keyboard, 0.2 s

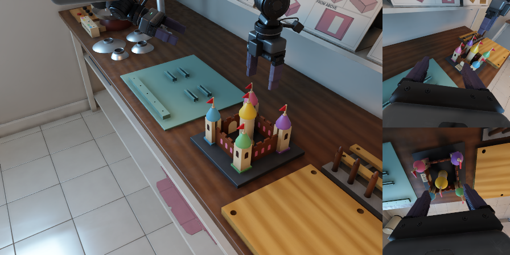R 175 488 840, -3 100 -2, 52 0 -85, 80. L -64 469 1113, 88 40 -25, -27 0 -96, 80. Base. Camera 748, -2 61 79, 100 4 0

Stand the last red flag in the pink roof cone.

R> r2 s7
